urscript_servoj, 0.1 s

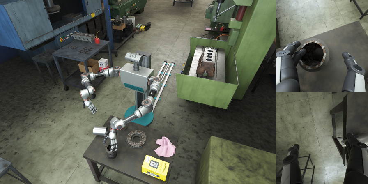R joints 89 47 -81 104 91 -98 -33, 605 -292 185, 0 0 -100, 0 100 0, 126, tips 0 -75 145, 23 74 147, 0 74 147, -23 74 147. L joints 89 14 -99 45 -105 53 -70, 839 121 118, 59 -2 -81, -26 -95 -17, 103, tips 0 68 145, 23 -67 147, 0 -53 149, -23 -77 143. Torso joints 465. Base. Camera 1434 749 1453, -68 -36 -64, -46 89 -1
servoj([1.5528, 0.8181, -1.4220, 1.8104, 1.5916, -1.7057, -0.5776]) # right
rq_move(0) # right
set_thumb([0.000, -0.075, 0.145]) # right
set_index([0.023, 0.074, 0.147]) # right
set_middle([0.000, 0.074, 0.147]) # right
set_ring([-0.023, 0.074, 0.147]) # right
servoj([1.5592, 0.2401, -1.7274, 0.7825, -1.8255, 0.9171, -1.2148]) # left
rq_move(46) # left
set_thumb([0.000, 0.068, 0.145]) # left
set_index([0.023, -0.067, 0.147]) # left
set_middle([0.000, -0.053, 0.149]) # left
set_ring([-0.023, -0.077, 0.143]) # left
set_torso([0.465])
set_base([0.000, 0.000, 0.0000])

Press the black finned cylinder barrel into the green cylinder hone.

servoj([1.5512, 0.8157, -1.4229, 1.8039, 1.5908, -1.7044, -0.5820]) # right
servoj([1.5302, 0.2536, -1.6950, 0.7586, -1.7823, 0.8894, -1.2558]) # left
rq_move(14) # left
set_index([0.023, -0.067, 0.146]) # left
set_middle([0.000, -0.069, 0.146]) # left
set_ring([-0.023, -0.045, 0.150]) # left
set_base([0.000, 0.000, 0.0004])
